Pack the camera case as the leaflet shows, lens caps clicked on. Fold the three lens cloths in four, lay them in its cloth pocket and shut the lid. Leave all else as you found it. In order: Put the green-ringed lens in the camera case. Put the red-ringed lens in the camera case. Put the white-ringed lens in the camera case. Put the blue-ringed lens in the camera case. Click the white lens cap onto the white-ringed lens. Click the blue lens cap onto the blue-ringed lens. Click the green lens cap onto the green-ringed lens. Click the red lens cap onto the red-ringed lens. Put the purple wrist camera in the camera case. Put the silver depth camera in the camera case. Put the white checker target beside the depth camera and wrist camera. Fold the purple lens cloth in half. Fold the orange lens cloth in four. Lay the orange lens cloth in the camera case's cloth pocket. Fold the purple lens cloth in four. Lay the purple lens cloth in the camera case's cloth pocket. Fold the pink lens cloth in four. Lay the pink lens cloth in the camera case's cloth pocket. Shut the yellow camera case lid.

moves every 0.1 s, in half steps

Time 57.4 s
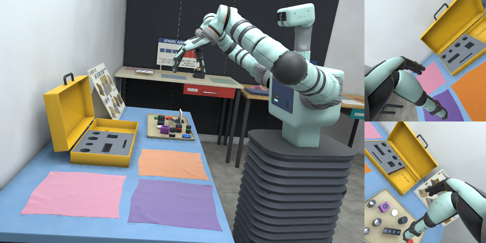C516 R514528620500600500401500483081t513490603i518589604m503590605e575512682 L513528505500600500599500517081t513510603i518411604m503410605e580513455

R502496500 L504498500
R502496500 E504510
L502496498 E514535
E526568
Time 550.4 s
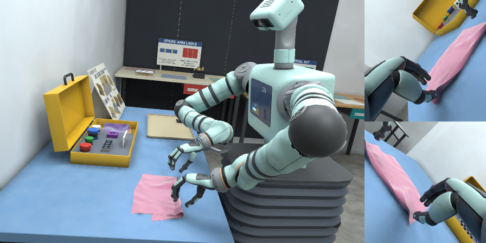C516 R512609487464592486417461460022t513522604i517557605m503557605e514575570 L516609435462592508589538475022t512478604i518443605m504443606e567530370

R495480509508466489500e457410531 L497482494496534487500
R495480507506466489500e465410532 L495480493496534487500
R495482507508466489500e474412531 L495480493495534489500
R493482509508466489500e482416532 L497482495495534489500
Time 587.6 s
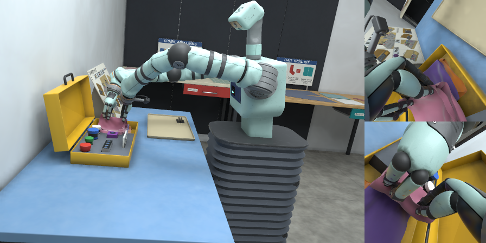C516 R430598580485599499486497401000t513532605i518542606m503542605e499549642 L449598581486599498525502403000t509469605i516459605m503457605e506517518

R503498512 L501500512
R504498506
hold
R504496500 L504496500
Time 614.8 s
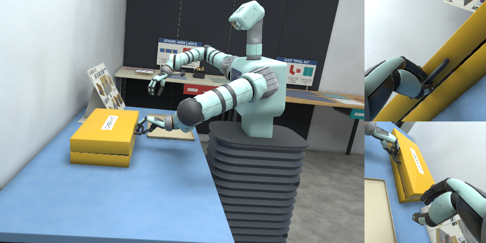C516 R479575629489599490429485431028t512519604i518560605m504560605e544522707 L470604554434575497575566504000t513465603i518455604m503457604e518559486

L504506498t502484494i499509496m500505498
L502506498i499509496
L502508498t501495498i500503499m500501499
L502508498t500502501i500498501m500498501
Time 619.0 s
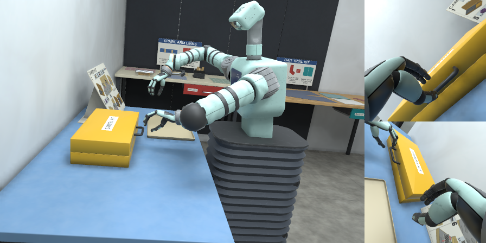C516 R479575629489599490429485431028t512519604i518560605m504560605e544522707 L480596554434575497575566504026t513480604i518442605m504441605e521562483

hold
hold
Rt500497500i500503500m500503500 L504494498500504500500t500503500i500496500m500497500
R504494500t500491500i500509500m500508500 L506490498500506498500t500509500i500490500m500491500
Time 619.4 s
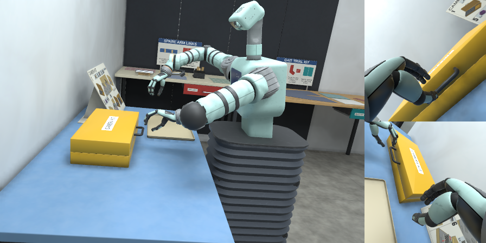C516 R479575629489599490429485431031t512518604i518562605m504562605e544522707 L481595554434575498575566502030t513482604i518440605m504439605e521561483

R506494500t500486500i500514500m500513500 L508488497498510498500t500514500i500486500m500486500
R508494501t500483500i500516500m500516500 L510484497498514498500t500517500i500483500m500483500
R508494501500498500500t500482500i500517500m500518500 L512480495498518496500t500518500i500483500m500483500
R508492503t500483499i500515499m500517500 L514478495498522494500t500517499i500486500m500483500
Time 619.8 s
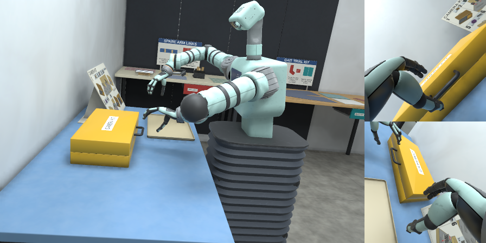C516 R480575629489599490430485430067t512500605i518580606m504579605e545522707 L482592554436577504576564494065t513499605i518421605m504422606e521553479

R508492503 L515478493498522494500e500432476
R508492503500498500500i500504499 L515476493498522494500t500506499i500495499
R508492503 L514476495498522494500
R508492503 L514478495496522494500
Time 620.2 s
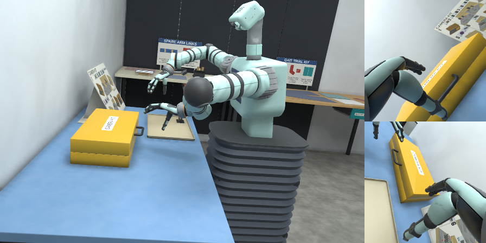C516 R481573630489599490431485430081t512490603i518589604m503590605e547520707 L486587553441580514577560478081t513510603i518411604m504410605e522540473

R508492503 L513478493496522494500
R508492503500498500500 L512476495498524494500
R510494501 L514476495498524496500e524444478
R510494503 L514476495498522496500e521440486
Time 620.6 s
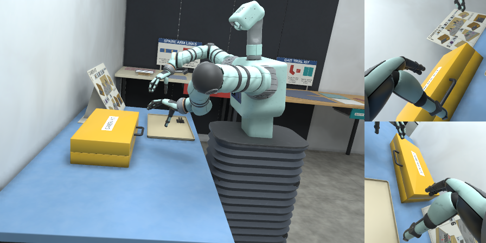C516 R483572631489599489431485429081t512489603i518589604m503590605e549519708 L489583552448582522574557463081t513511603i518411604m504410605e526527468

R508492503 L512476497498522494500e514416501
R508492503500498500500e500498498 L512476495498522494500e506390523
R508492505 L513476493498522494500e514406521
R508492505 L514478495497522492500e531448494
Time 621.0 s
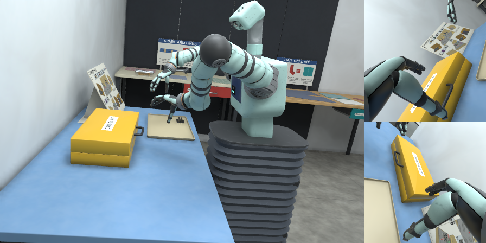C516 R484571632490599489432485428081t512489603i518589604m503590605e551518708 L492578551456585529569553450081t513511603i518411604m504410605e530508470

R508492501500498500500 L514478495496522494500e538476477
R508492501 L513476493498522494500e540482475
R508494503 L510480495498518494500
R508494503 L510482497498516496500
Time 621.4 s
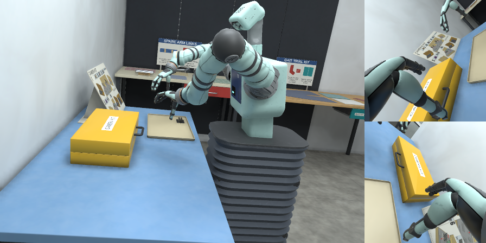C516 R485570632490599489432485428081t512489603i518589604m503590605e552517709 L494574551464587534562549439081t513511603i518411604m504410605e538503465

L506486498498512498500
R504496500 L506490498498508498500
hold
hold
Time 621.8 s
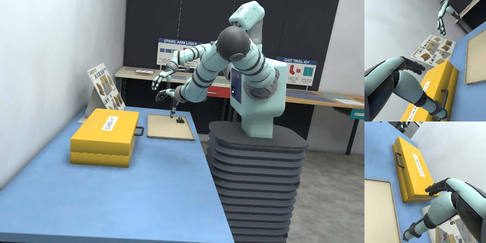C516 R486570633490599489432485428081t512489603i518589604m503590605e553516709 L495573550467588535560548435081t513511603i518411604m504410605e541502463

hold
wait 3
L502498502
hold
hold
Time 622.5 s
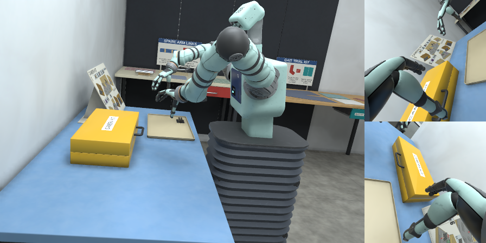C516 R486570633490599489432485428081t512489603i518589604m503590605e553516709 L495573551467588535560548435081t513511603i518411604m504410605e540502464

hold
hold
hold
hold
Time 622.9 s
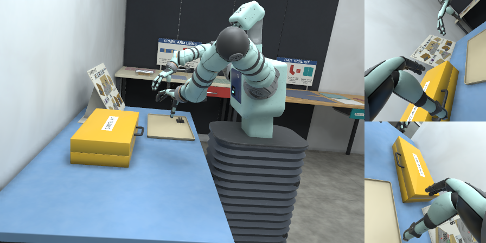C516 R486570633490599489432485428081t512489603i518589604m503590605e553516709 L495573551467588535560548435081t513511603i518411604m504410605e540502464

hold
hold
hold
hold
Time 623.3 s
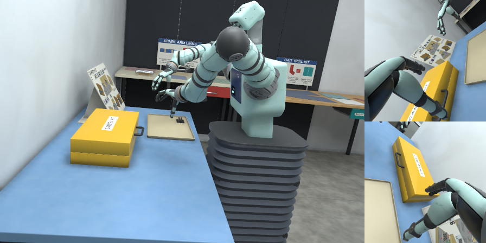C516 R486570633490599489432485428081t512489603i518589604m503590605e553516709 L495573551467588535560548435081t513511603i518411604m504410605e540502464

done
